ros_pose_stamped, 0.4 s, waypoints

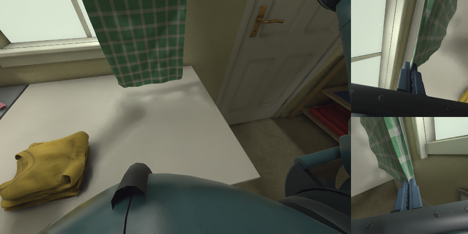R 623 -170 1197, 53 -1 -85, 85 0 53, 2. L 622 94 1207, 52 -1 -85, -85 1 -52, 2. Base. Head -14 48. Camera 105 -19 1225, 64 -16 -75, -24 -97 0
right_pose: {position: {x: 0.6225, y: -0.1700, z: 1.1971}, orientation: {x: 0.682, y: 0.678, z: 0.190, w: 0.197}}
right_gripper: {position: 0.0023}
left_pose: {position: {x: 0.6216, y: 0.0937, z: 1.2069}, orientation: {x: -0.674, y: 0.686, z: -0.195, w: 0.191}}
left_gripper: {position: 0.0019}
base: {forward: 0.0000, left: 0.0000, turn_left: 0.000}
head: {pan: -0.241, tilt: 0.846}

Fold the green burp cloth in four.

right_pose: {position: {x: 0.6355, y: -0.1702, z: 1.1508}, orientation: {x: 0.685, y: 0.675, z: 0.189, w: 0.198}}
right_gripper: {position: 0.0000}
left_pose: {position: {x: 0.6356, y: 0.0918, z: 1.1594}, orientation: {x: -0.674, y: 0.686, z: -0.194, w: 0.192}}
left_gripper: {position: 0.0000}
base: {forward: -0.0003, left: 0.0002, turn_left: 0.000}
